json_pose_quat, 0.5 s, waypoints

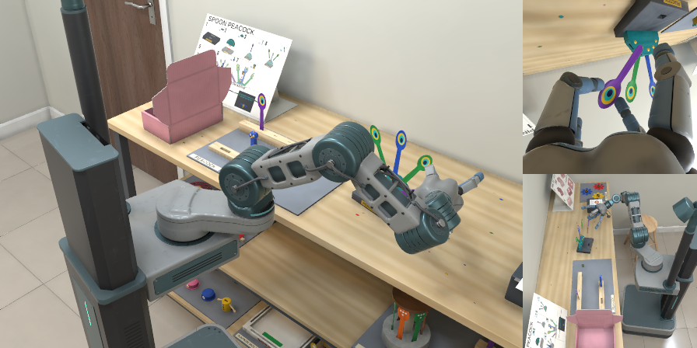R 576 -346 156, 76 52 -39, 1 59 81, 31, tips 0 -26 156, 98 0 156, 0 25 156, -98 0 155. Base. Camera -448 -992 973, 50 66 -56, 80 -60 -1
{"arm": {"position": [0.576, -0.346, 0.156], "rotation": [0.372, 0.198, 0.809, 0.410], "gripper": 0.031, "thumb": [0.000, -0.026, 0.156], "index": [0.098, 0.000, 0.156], "middle": [0.000, 0.025, 0.156], "ring": [-0.098, 0.000, 0.155]}, "base": [0.000, 0.000, 0.000]}

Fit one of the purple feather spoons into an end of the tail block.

{"arm": {"position": [0.611, -0.350, 0.141], "rotation": [0.375, 0.206, 0.800, 0.420], "gripper": 0.016, "thumb": [0.000, -0.022, 0.155], "middle": [0.000, 0.018, 0.153], "ring": [-0.099, 0.000, 0.155]}}
